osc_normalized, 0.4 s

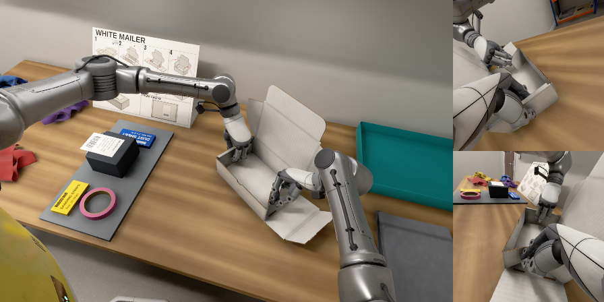R 633 -50 54, -39 6 -92, 17 99 -1, 0, tips 18 45 133, 26 55 136, 6 53 134, -11 44 64. L 662 170 41, 1 8 -100, 9 99 8, 3, tips 17 -42 133, 27 -61 135, 9 -61 133, -11 -47 60. Base. Camera 233 -254 754, 45 48 -76, 75 -66 3

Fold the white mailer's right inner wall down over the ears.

[-0.063, 0.148, -0.007, 0.000, 0.000, 0.000, 1.00, 0.000, 0.000, 0.000, 0.000, 0.000, 0.000, 0.000, 0.000, 0.000, 0.000, 0.003, 0.007, 0.000, 0.002, 0.000, 0.000, 0.000, 0.000, 1.00, 0.006, 0.000, -0.001, 0.000, 0.000, 0.000, 0.000, 0.004, -0.006, 0.000, 0.000, 0.000, 0.000, 0.000, 0.000]
